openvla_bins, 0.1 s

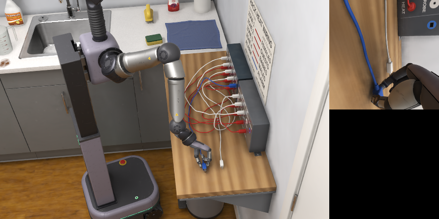R 164 231 1676, 8 99 13, 100 -9 3, 4, tips 13 28 104, 14 51 105, 5 37 60, -8 34 53. Base. Camera 1328, -5 -73 -68

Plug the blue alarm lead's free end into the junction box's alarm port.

129 120 124 118 114 129 0 128 124 129 128 132 129 128 128 128 128 128 128 128 128 128
